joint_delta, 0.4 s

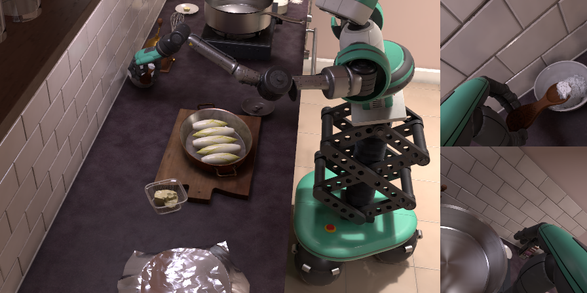R joints 127 56 -51 120 -108 113 -121, 458 -220 285, 35 -6 -94, 92 -16 35, 96, tips 15 -12 123, 21 106 124, 4 106 125, -13 107 122, -28 104 102. L joints 105 27 -48 43 53 -73 6, 786 291 91, 11 -2 -99, -99 3 -11, 32, tips 16 -22 124, 24 -68 125, 6 -69 125, -10 -43 56, -22 -42 51. Torso joints 135. Camera 314 1981 1176, 10 -78 -62, -99 -15 3

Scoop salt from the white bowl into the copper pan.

R501499500499500501500500 L469624527630556420485485t502483496i499508498m499508498r500501500l501500500
